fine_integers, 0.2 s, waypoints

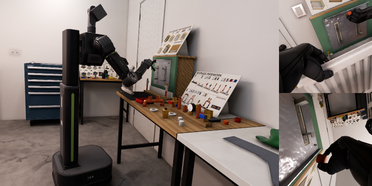R 637 -67 1108, 88 15 46, 3 93 -37, 8, tips 14 26 104, 14 54 105, 5 38 53, -9 36 47, -18 35 42. L 475 198 1039, 13 -44 -89, -95 21 -24, 17, tips 13 -24 104, 18 -54 105, 3 -54 105, -11 -53 102, -24 -53 92. Base. Camera -430 -1477 1078, 54 83 -16, 84 -54 7
63658,-6745,110815,-3237,10489,-2316,776,1393,2571,10414,1369,5440,10508,540,3775,5281,-869,3576,4713,-1837,3532,4241,47492,19814,103920,17586,-22988,6609,1737,1282,-2416,10440,1756,-5448,10488,282,-5379,10470,-1117,-5282,10234,-2357,-5339,9154,0,0,0

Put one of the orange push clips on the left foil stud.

66263,266,109515,-2745,8842,-3036,0,1598,4189,9901,1583,3736,9899,540,3750,5325,-897,3528,4712,-1803,3534,4226,47464,19868,104122,17626,-22976,6649,245,1572,-4806,9541,1732,-4366,10103,317,-4878,10275,-1069,-4981,10101,-2320,-5148,9110,1,8,0
